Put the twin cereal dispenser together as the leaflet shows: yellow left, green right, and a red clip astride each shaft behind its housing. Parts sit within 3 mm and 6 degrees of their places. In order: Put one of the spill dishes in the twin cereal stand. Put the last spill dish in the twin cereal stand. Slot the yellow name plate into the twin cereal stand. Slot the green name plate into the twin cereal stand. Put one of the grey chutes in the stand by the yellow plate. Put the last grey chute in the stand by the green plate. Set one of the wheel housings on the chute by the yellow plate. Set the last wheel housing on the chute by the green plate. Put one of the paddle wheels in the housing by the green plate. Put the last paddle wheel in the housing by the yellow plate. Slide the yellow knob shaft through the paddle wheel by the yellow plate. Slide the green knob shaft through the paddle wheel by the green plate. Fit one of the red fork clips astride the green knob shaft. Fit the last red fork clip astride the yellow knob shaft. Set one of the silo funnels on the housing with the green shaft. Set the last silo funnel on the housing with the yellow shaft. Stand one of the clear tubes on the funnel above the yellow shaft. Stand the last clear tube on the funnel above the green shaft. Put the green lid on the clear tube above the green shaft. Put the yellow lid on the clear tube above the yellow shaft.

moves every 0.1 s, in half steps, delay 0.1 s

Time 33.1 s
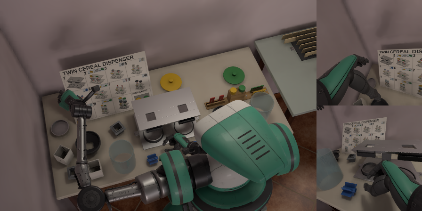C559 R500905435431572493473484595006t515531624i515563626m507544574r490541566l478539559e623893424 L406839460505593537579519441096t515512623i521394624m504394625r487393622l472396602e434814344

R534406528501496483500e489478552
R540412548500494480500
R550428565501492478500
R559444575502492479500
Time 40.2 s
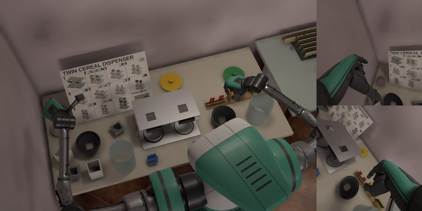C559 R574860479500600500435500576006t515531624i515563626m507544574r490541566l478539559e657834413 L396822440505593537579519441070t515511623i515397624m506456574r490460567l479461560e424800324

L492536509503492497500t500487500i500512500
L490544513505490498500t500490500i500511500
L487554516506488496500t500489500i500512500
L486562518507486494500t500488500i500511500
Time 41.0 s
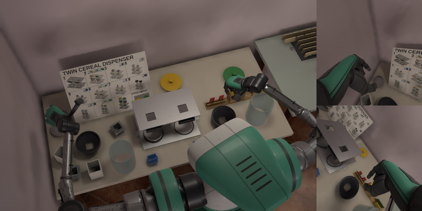C559 R574860479500600500435500576006t515531624i515563626m507544574r490541566l478539559e657834413 L391843446504589545588518457025t515484625i515431626m506457574r490460566l479461560e423806329

L485568520508486497500t500489500i500503500
L485568520509484495500t500494498i501511497r500500499l500499499
L485568520509484495500t500499500i500501500r499500500l500499500
L485568520508484497500t500498500i500501500r499500500
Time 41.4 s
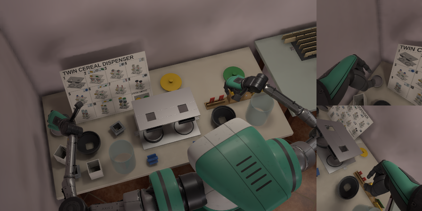C559 R574860479500600500435500576006t515531624i515563626m507544574r490541566l478539559e657834413 L388858451502586550593517468010t515472624i516438625m506457574r490460566l479461560e422815334

L487568520508484497500t501486497i502510497m500500498r500500499l500500499
L487566520508484497500t500498500i500498500m500500499r501500500l501500500
L485568520510484498500i499495501m500500501
L485568520509484499500r500500501
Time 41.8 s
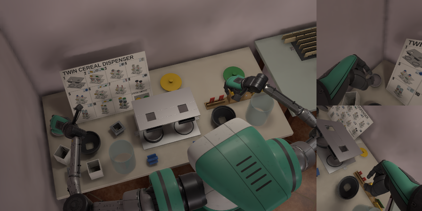C559 R574860479500600500435500576006t515531624i515563626m507544574r490541566l478539559e657834413 L384873456498583555597515480000t516464623i517445623m506456573r490460565l478461559e424826340

L487568520509484499500
L487566520510484498500
L485568520508484497500e523544538
L485566520507486499500
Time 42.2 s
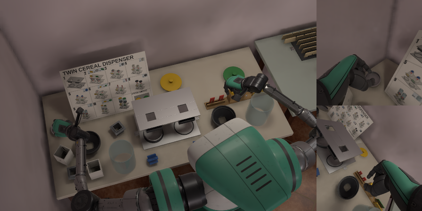C559 R574860479500600500435500576006t515531624i515563626m507544574r490541566l478539559e657834413 L381887460493579560599514492008t515470624i515437625m506456575r490460566l479461559e428838347

L488562517507488499500
L492558514506488501500
L494550508504492500500
L496542505503496499500
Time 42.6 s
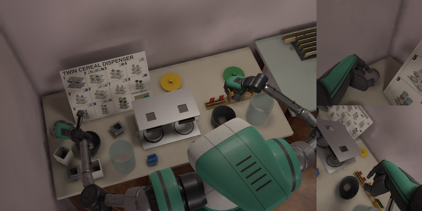C559 R574860479500600500435500576006t515531624i515563626m507544574r490541566l478539559e657834413 L378901464488576563599513502009t515470624i515437625m506456575r490460566l479461559e433847355

L497532501
L500522500
L500510500
hold
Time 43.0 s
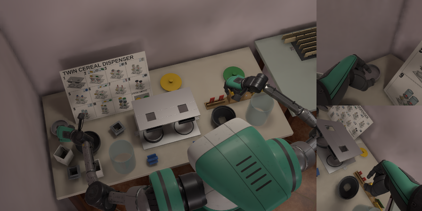C559 R574860479500600500435500576006t515531624i515563626m507544574r490541566l478539559e657834413 L378908465488576564599513504009t515470624i515437625m506456575r490460566l479461559e437850359

hold
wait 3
L498498499
hold
hold
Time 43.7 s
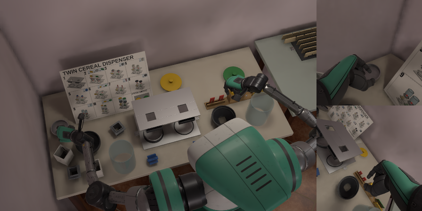C559 R574860479500600500435500576006t515531624i515563626m507544574r490541566l478539559e657834413 L377909465488576564599513504009t515470624i515437625m506456575r490460566l479461559e437850359

hold
L500518500500498500500
L499536502
L500540504
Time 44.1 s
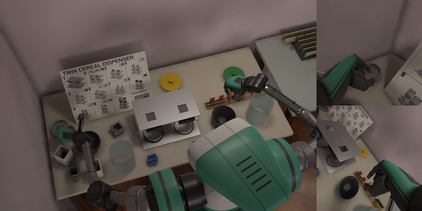C559 R574860479500600500435500576006t515531624i515563626m507544574r490541566l478539559e657834413 L377911465487576564599513505009t515470624i515437625m506456575r490460566l479461559e437851360

L499534502
L500528500
L501522498
L501512498
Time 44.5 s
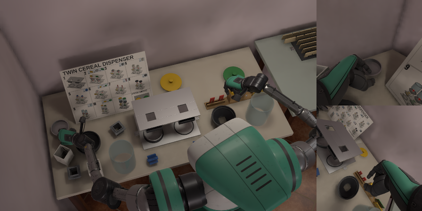C559 R574860479500600500435500576006t515531624i515563626m507544574r490541566l478539559e657834413 L377918466487576564599513505009t515470624i515437625m506456575r490460566l479461559e441854364

hold
L500500500
Lt500497500i500503500
L500500500t500495500i501505500
Lt500495500i501505500
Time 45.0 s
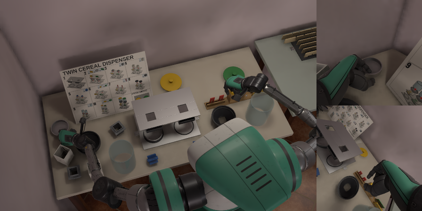C559 R574860479500600500435500576006t515531624i515563626m507544574r490541566l478539559e657834413 L377919466487576564599513505008t515470624i515437626m506456575r490460566l479461559e442854365

Lt500496500i501505500
Lt500496500i500505500
Lt500496500i500505500
Lt500496500i501505500
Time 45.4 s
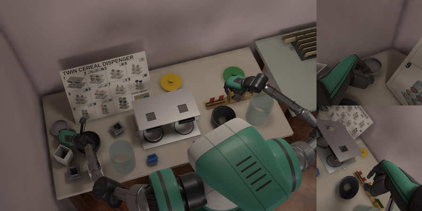C559 R574860479500600500435500576006t515531624i515563626m507544574r490541566l478539559e657834413 L377919466487576564599513505000t515464624i516444626m506456575r490460566l479461559e442854365

Lt500496500i501504500
Lt500496499i501505498
Lt501487495i502514494m500500497r500500498l500500498
Lt502478490i504522489r500500497
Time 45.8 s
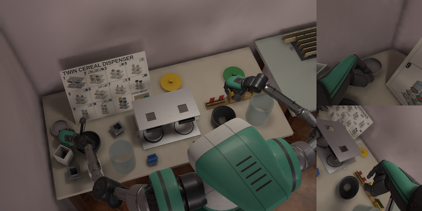C559 R574860479500600500435500576006t515531624i515563626m507544574r490541566l478539559e657834413 L377919466487576564599513505000t515462625i517447626m506456575r490460566l479461559e442854365

Lt503476489i505525488m500500497r500500497l500500497
Lm500500497r500500497
Lm500500497r500500497l501499498
Lm500500497r500500497l501499498
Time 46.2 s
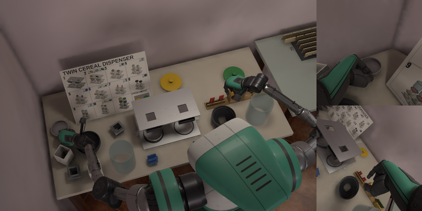C559 R574860479500600500435500576006t515531624i515563626m507544574r490541566l478539559e657834413 L377919466487576564599513505000t515460624i517448625m506456570r490460562l479460556e442854365

Lm500500497r500500497l500499498
hold
L500496500m500500497r500499497l500500498
L500478500
L501458498501500503500m500500497l500499498e478484475
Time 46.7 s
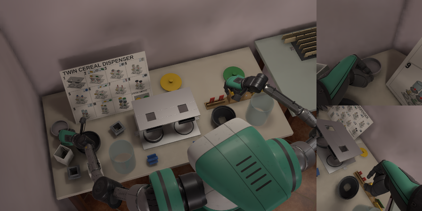C559 R574860479500600500435500576006t515531624i515563626m507544574r490541566l478539559e657834413 L377919466487576564599513505000t515460624i517448625m506456566r490459558l479459553e442854365

L513438495501506503500
L531426489502516501500m500499498r499499499l500499498
L554424480502526501500
L574430471502534501500
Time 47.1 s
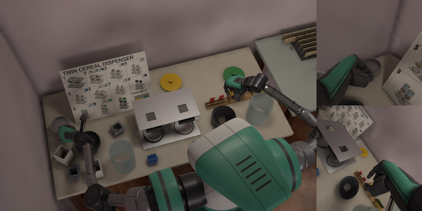C559 R574860479500600500435500576006t515531624i515563626m507544574r490541566l478539559e657834413 L382905464491575565599514498000t515460624i517448625m506456563r490458557l478458551e435850356

L586440467500538500500r500498499
L591446470500540500500e464424432
L594450469501542498500
L593452466501540498500
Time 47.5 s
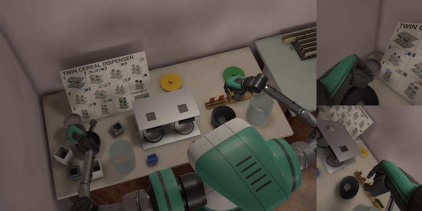C559 R574860479500600500435500576006t515531624i515563626m507544574r490541566l478539559e657834413 L400893457508575566595515472000t515460624i517448625m506455563r490457556l478458550e427837339

L596454465500540500500
L597458466502542501500
L597462466502542501500
L598468464500540500500
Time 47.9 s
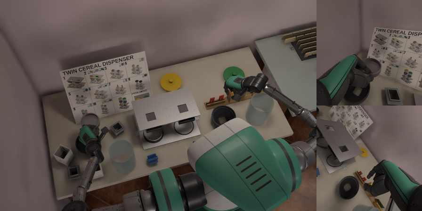C559 R574860479500600500435500576006t515531624i515563626m507544574r490541566l478539559e657834413 L421884449526575561583516446000t515460624i517448625m506455563r490457556l478458550e423819330

L599472462500540500500
L599476462500542500500
L599480462500542500500
L600486460500540500500
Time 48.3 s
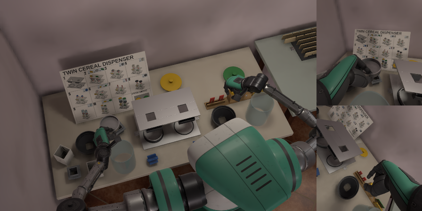C559 R574860479500600500435500576006t515531624i515563626m507544574r490541566l478539559e657834413 L443878441542575552564516425000t515460624i517448625m506455563r490457556l478458550e423804328

L601492458500538500500
L601498458500536500500
L602504459501534498500
L602512459501530498500
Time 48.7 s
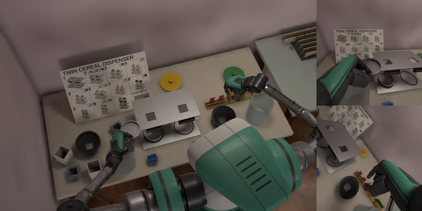C559 R574860479500600500435500576006t515531624i515563626m507544574r490541566l478539559e657834413 L465877431553575539541517411000t515460624i517448625m506455563r490457556l478458550e424799325

L601522463501526498500
L600532471498520499500
L597546487498514499500t505477490
L591560502501508498500
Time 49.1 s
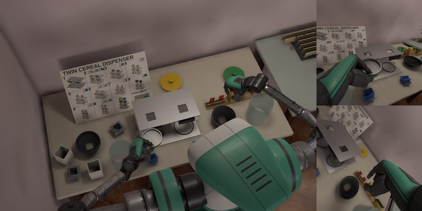C559 R574860479500600500435500576006t515531624i515563626m507544574r490541566l478539559e657834413 L487883424560575529526516405000t515460624i517448625m506455563r490457556l478458550e423806327

L572576514503502499500
L557588520502498501500e530626517
L545594526504496502500e539614521
L541588535
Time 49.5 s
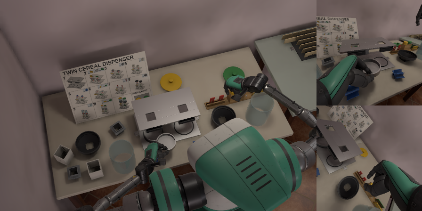C559 R573860479500600500435500576006t515531624i515563626m507544574r490541566l478539559e657834413 L502900427561574529525517405000t516460624i517448625m506455563r490457556l478458550e427833330

L548566551502496501500
L560540567
L567516577497498501500
L565502578
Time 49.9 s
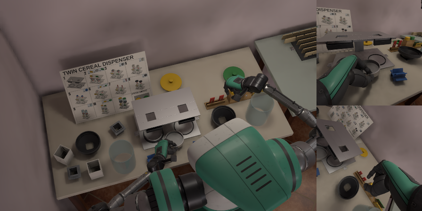C559 R574860479501600500435500576006t515531624i515563626m507544574r490541566l478539559e657834413 L513913439560573531527518405000t517460624i517448625m506455563r490457556l478458550e437853338

L548498571497498501500
L530500561e526516561
L514504548e516506548
L504506537t502477489e512502533
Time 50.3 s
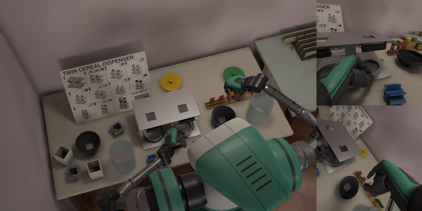C559 R574860479500600500435500576006t515531624i515563626m507544574r490541566l478539559e657834413 L523913454560574530527517405000t517460624i517448625m506455563r490457556l478458550e444860354

L498504521e506502516
Le503500503
L500498500
hold
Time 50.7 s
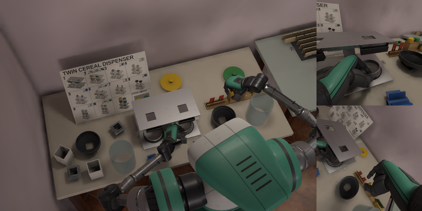C559 R574860479500600500435500576006t515531624i515563626m507544574r490541566l478539559e657834413 L523914458560574530527517405000t516459624i517448626m506455563r490457556l478458550e446860359

hold
hold
L501498498
L503494497
L505492498502500501500
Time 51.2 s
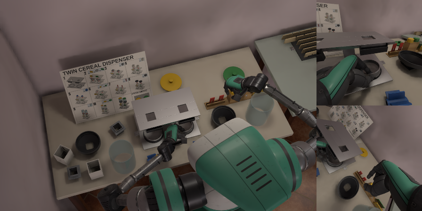C559 R574860479500600500435500576006t515531624i515563626m507544574r490541566l478539559e657834413 L523914458560574530527517405000t516459624i517448626m506455563r490457556l478458550e446860359

L504498500
L502504501
L500506504
L499504506502500501500
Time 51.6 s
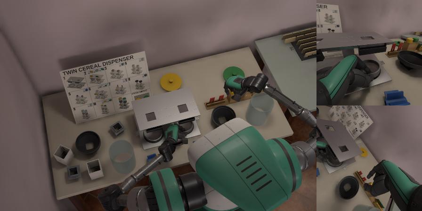C559 R574860479500600500435500576006t515531624i515563626m507544574r490541566l478539559e657834413 L524914458559574531527518405000t516459623i516448626m506455563r490457556l478458550e446861358

L499506502506500501500
L502510496511500500500
L502510494511500500500
L500510496510500502500
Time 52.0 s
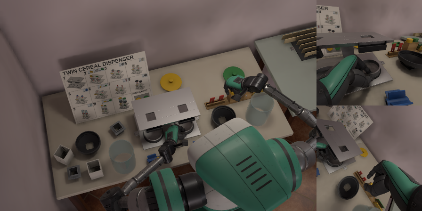C559 R574860479500600500435500576006t515531624i515563626m507544574r490541566l478539559e657834413 L524915458559573534527522406000t516459623i516448626m506455563r490457556l478458550e448863357

hold
Lt501478491i505525487
L500500500
L500500500498500499500
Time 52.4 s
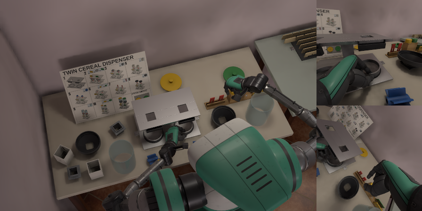C559 R574860479500600500435500576006t515531624i515563626m507544574r490541566l478539559e657834413 L524916458559572537527526407000t516459624i517448626m506455563r490457556l478458550e450865354

hold
hold
hold
hold
L499500502498498499500
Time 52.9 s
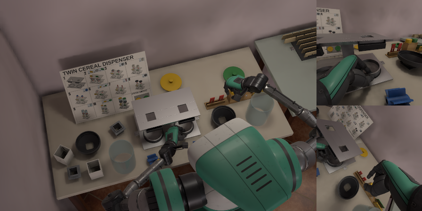C559 R574860479500600500435500576006t515531624i515563626m507544574r490541566l478539559e657834413 L524916458559572537527525407000t516459624i517448626m506455563r490457556l478458550e450865354

L498500504
hold
hold
hold
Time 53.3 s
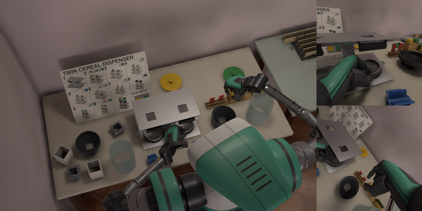C559 R574860479500600500435500576006t515531624i515563626m507544574r490541566l478539559e657834413 L524916458559572536528524407000t516459624i517448626m506455563r490457556l478458550e450865355

hold
hold
hold
L503500499
hold
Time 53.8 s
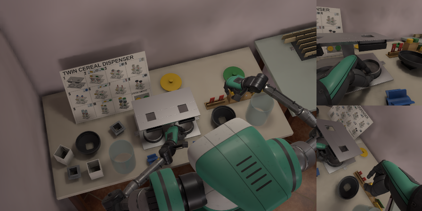C559 R574860479500600500435500576006t515531624i515563626m507544574r490541566l478539559e657834413 L524916458559572536528524407000t516459624i517448626m506455563r490457556l478458550e450865355

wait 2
Rt500498501i500502500m500500501
Rt499489502i500513502m499501512
Rt499475503i500527502m498513534
Rt500464500i504533500m498541547
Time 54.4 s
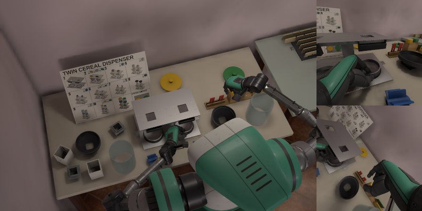C559 R574860479500600500435500576017t515525625i515571627m506543582r490541566l478539559e657834413 L524916458559572536528524407000t516459624i517448626m506455563r490457556l478458550e450865355

Rt501468496i507528496m499553537
Rt501481496i507517496m502548516
Ri505508498m502527502
hold
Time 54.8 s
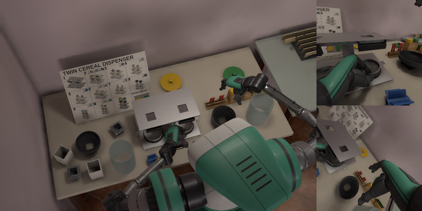C559 R574860479500600500435500576096t515490624i522602626m505599626r490541566l478539559e657834413 L524916458559572536528524407000t516459624i517448626m506455563r490457556l478458550e450865355

Ri501503499
R504502502t500507501i500494501m500494500 Lt500489496i502514495
R510504507499502502500t500513501i500488501m500489500 Lt500501500i500501500
R518508514501504503500t500515501i500488501m500489500 Li500499500
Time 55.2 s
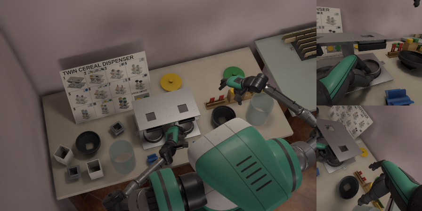C559 R574860479500600500435500576093t515493624i524601626m506602626r490541566l478539559e657834413 L524916458559572536528524407000t516459624i516447626m506455563r490457556l478458550e450865355

R523512518500506504500t500512500i500490500m500489500 Lt500502500i500499499
R528516521500506504500t500512500i500490500m500488500 Lt500502500i500499499
R530516526500508504500t500513500i500490500m500488500 Lt500503500i500498500
R535520530500510504500t500513500i500490500m500488500 L499492497t500508500i499491500m500501504r500502503l500501503
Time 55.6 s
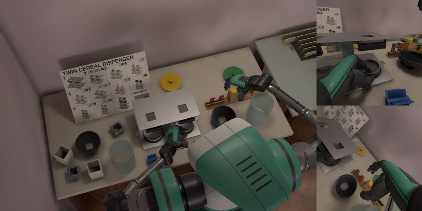C559 R579863483497600500438498578062t515509625i524586626m506587626r490541566l478539559e659833411 L524916458559572536528524407000t516462624i516445626m506455563r490457556l478458550e450865355

R540522534500510504500t500510500i500489500m500488500 L501480494t500507500r500501503
R541522535501510507500t500509500i500488500m500488500 L497476481i499495499m500501508r500502506l501502506
R541522537501510507500t500509500i500487500m500487500 L487486468i500499500r500501504l500501503
R541522537502510505500t500510500i500487500m500488500 L479494458m500499504
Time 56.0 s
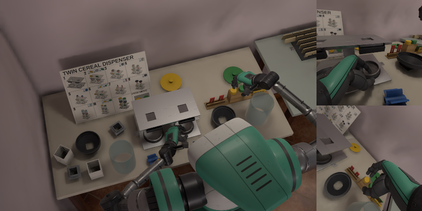C559 R587868491493600501444495583034t515522625i524572626m506571626r490541566l478539559e661831408 L524913455559572536528524407007t516469624i515437625m506457569r490459561l478460555e448864353

R539522536502510505500t500509500i500493500m500494500 L474498454500502500500t499500500m500500502r500500502l500500502
R538522538502512505500t500504500i500495500m500496500 L469488452497502503500m500500502r500500502
R541522537500512504500t500500499i500497499m500498499 L460470450494502508500r500500502
R541524537500512504500t500505498i499495498m500495498r500500499l501500499 L448452454490504513500m500500502r500500502l501500502
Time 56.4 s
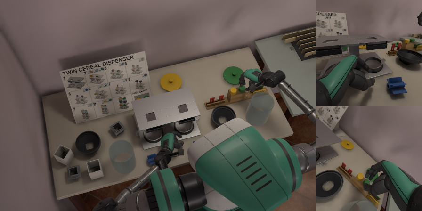C559 R596873499489599502451493587015t515531625i524562626m506562626r490541566l478539559e661832407 L517910445558574535527523407007t515469624i516437626m507457573r490459564l478460557e443860345

R541524535502510505500t500502500i500499500m500499500r500500501l501500500 L435440459486508518500e427398497
R542526533502510505500 L425434466483510519500e432384497
R542526533502510505500r500500501l500500501 L419432472484512522500r500501501l500501501e445384487
R541528531504512506500i500501500 L415434479484512522500e459392478
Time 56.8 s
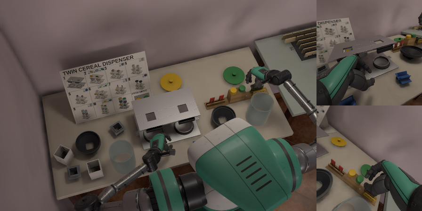C559 R605878507485599504458490590012t515533624i524560626m506560625r490541566l479539559e660834407 L503898436549584524519517403007t515469624i516437626m507457574r490459565l479460559e429840342

R542530529502512505500 L410438486487512520500
R542532524503510503500 L408440491489512521500
R541536522503510503500 L405444494489512521500
R540540519503508503500 L405448498491514520500
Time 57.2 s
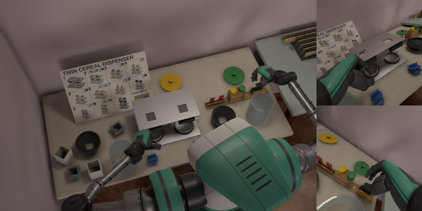C559 R613885513481598507466487593012t515533624i524561626m506561625r490541566l479539560e659837408 L483886433536592512508510401007t515469624i516437626m507457574r490460566l478461560e423820336

R536542518503508503500 L403454502493514521500
R531542513503506503500 L401460503493512521500
R523540508502506501500 L400466505493512521500
R517538505 L398476509495514522500
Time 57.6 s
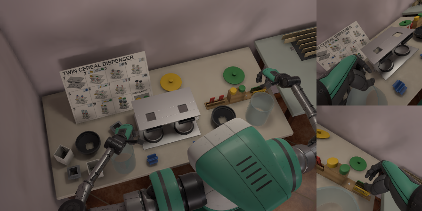C559 R621894516479597509471485595012t515533624i524561626m506561625r490541566l479539560e657841408 L462877433522597505498506400007t515469624i516437626m507457574r490460566l478461560e423810329

R512534503500502500500 L397486512495514522500
R506526502 L400494514496512520500
R502520501 L409504515497510518500
R500514500 L425510513497508516500
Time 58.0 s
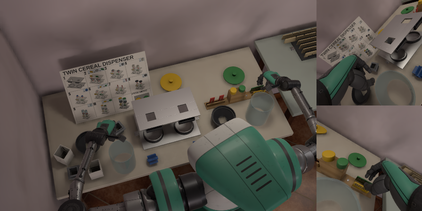C559 R623901517479597509473485595012t515533624i524561626m506561625r490541566l479539560e655844408 L440875435507600500488501401007t515469624i516437626m507457574r490460566l478461560e423809329

L445510511497506512500
L466508507499504506500
L486504503
hold
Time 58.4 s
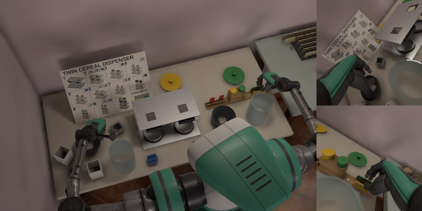C559 R623902517479597509473485595012t515533624i524561626m506561625r490541566l479539560e654845408 L429877438501600499484499401007t515469624i516437626m507457574r490460566l478461560e422811332

hold
hold
R502512496502502501500
R501526494
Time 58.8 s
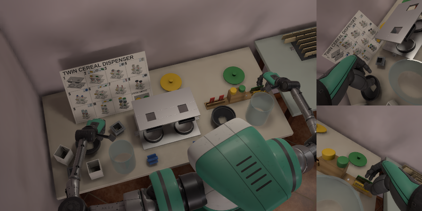C559 R623902517479597510473485595012t515533624i524561626m506561625r490541566l479539560e654845408 L429877438501600499484499401007t515469624i516437626m507457574r490460566l478461560e422811332

R499532493
R500528496
R501524498
R500518500
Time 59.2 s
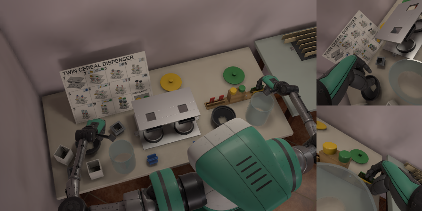C559 R623909516479597510473484595012t515533624i524561626m506561625r490541566l479539560e653847407 L429877438501600499484499401007t515469624i516437626m507457574r490460566l478461560e422811332

hold
hold
hold
R501500498t500505500i500494500m500495500
hold
